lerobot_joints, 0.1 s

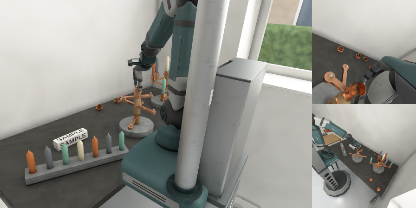R joints 35 -8 136 15 0, 399 -223 995, 0 0 -100, 81 -58 0, 19, tips 14 23 124, 16 70 126, 6 44 74. Torso joints 570. Base. Camera -203 561 1342, 49 -78 -40, -83 -55 7
{"j1.pos": 35.5, "j2.pos": -7.7, "j3.pos": 136.1, "j4.pos": 14.8, "j5.pos": 0.0, "grip.pos": 19, "thumb_x.pos": 14.0, "thumb_y.pos": 23.4, "thumb_z.pos": 124.3, "index_x.pos": 16.2, "index_y.pos": 70.3, "index_z.pos": 125.6, "middle_x.pos": 6.0, "middle_y.pos": 43.5, "middle_z.pos": 74.2, "t1.pos": 569.9, "forward.pos": 0.0, "left.pos": 0.0, "turn_left.pos": 0.0}

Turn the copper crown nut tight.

{"j1.pos": 35.5, "j2.pos": -7.9, "j3.pos": 136.7, "j4.pos": 14.4, "j5.pos": 0.0, "grip.pos": 23, "thumb_x.pos": 14.9, "thumb_y.pos": 20.4, "thumb_z.pos": 124.3, "index_x.pos": 15.5, "index_y.pos": 72.4, "index_z.pos": 125.6, "middle_x.pos": 5.7, "middle_y.pos": 43.6, "middle_z.pos": 74.8, "t1.pos": 569.9, "forward.pos": 0.0, "left.pos": 0.0, "turn_left.pos": 0.0}
